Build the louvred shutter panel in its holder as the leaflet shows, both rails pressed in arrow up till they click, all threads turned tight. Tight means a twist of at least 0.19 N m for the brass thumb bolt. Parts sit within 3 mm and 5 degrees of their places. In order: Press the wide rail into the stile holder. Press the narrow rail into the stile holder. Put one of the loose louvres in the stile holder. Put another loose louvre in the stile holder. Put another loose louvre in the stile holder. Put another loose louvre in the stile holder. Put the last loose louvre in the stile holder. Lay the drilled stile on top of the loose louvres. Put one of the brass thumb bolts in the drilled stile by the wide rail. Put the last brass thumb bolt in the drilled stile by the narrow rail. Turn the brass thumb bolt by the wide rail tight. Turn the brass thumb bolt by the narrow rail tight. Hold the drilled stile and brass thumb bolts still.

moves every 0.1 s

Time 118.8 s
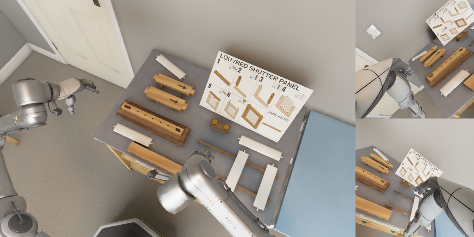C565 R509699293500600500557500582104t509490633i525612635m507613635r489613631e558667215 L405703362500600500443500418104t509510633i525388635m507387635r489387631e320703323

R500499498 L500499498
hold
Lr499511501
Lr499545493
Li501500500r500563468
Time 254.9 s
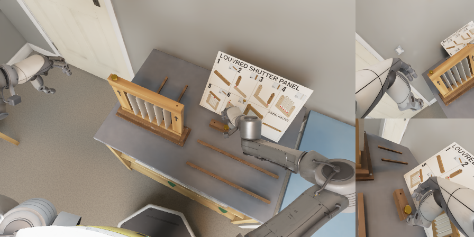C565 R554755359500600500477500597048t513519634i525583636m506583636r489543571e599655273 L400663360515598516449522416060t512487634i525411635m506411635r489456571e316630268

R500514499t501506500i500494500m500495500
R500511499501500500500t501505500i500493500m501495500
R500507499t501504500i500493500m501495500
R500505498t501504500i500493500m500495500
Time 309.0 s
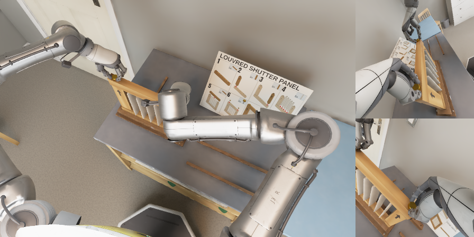C565 R496695354499600500533501594016t516534634i526567636m506566635r489546561e573627294 L434695385499600501401499516016t516466634i526435635m506433635r489454561e351632326

R499498498500549499500t501523492i498488496 L501499500499550500500t501475491
R498498497500549499500t501524491m500491496e453492523 L501499500499549500500t501475491e546516530
R498499498500549499500t501524491i498486495m500490496e449481517 L502499500499549500500t501476491m500511495
R499499499499548499500t501524491e445471510 L502499499499549501500t501476491e552508524
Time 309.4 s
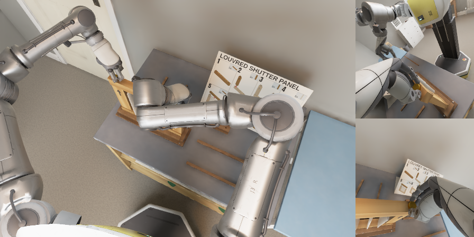C565 R496695354499600500583501555016t516535634i526568636m506566635r489546561e554622303 L434695386501600501431500572016t516466634i526435635m506433635r489454561e368639337

R499499499499540499500t501523491e450470504 L502500499500541501500t501476491
R500499499500530499500t501524491e459476500 L503500499500530501500t501476491
R500499499500517499500t501524492 L503500499500517501500t500477492m500512495
Rt501524492 Lt500477492
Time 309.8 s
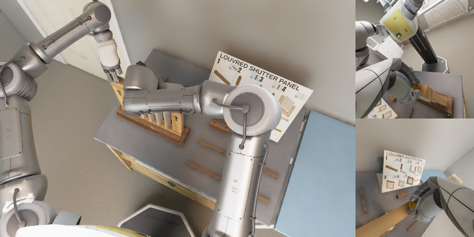C565 R496695354500600500599500513016t516535634i526568635m506566635r489546561e538612303 L434695386501600500470500595016t516466634i526435635m507433635r489454561e380641342

R501499499500501500500t500523491 Lt500477492
Rt500523492 L502500498t500477491
Rt500519493i498489496m500492496 Lt500480493i498509497m499510496
Rt500508498i499495499m500496499 Lt500491498i499504499m500504499
Rt500499500i500501500m499500500 Lt500501500i500499500m501500500
Rm500501500 L502499498m500499500
R501499499500499500500 Li500499500m500499500
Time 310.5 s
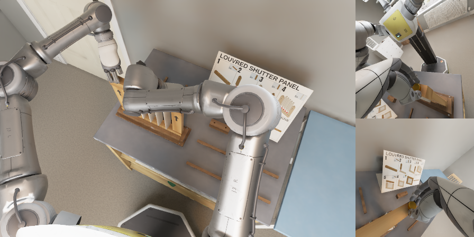C565 R496695354500600500599500512020t516533634i527569636m506568635r489546561e538612303 L434695386501600500471500596019t516468634i526433635m507432635r489454561e380641342

R500497499500497500500t500499500i500501500m500501500e498498500 L501498498500498500500t500500499i500499500m500499500
R500495498500495500500t500498500i500502500m500502500 L501495498500494500500t500502500i500498500m500498500
R500492497500485500500t499494500i500506500m500506500r500499502 L501492498500484500500t499505500i500493500m500493500r500501502
R500490496500473500500t499494500i499505500m500507500r500499506 L501490497500473500500t499506500i499492500m500494500r500501506e483492493
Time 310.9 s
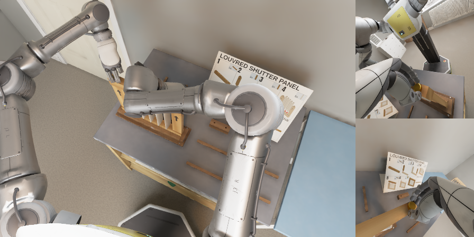C565 R496693354500600500597500524025t515531634i527572636m506571635r489546561e539609302 L434694386500600500460500592025t515470634i526430635m507429635r489454561e377640341

R501492496501461500500m500505500r500499506 L501491497500461500500t499504500r500501506e471490487
R502495497501452501500r500499506 L501493497500452500500i500498500r500501506e461489480
R503497498500448501500r500499505 L501496497500447499500r500501505e457486475
R503498499500446501500r500499504 L502497497501446499500r500501504
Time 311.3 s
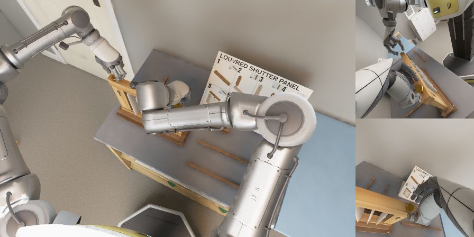C565 R496691354501600500561500580033t515526634i526576636m506576635r489544569e556609295 L435691386499600500411499546034t515474634i526424635m507425635r489456569e361634333

R503499501500446501500e551516479 L502497497501446499500
R503499502500447501500 L502497497501446499500
R502498502501452501500 L502498498501451499500e483475476
R500497502501457502500 L502498499502457498500
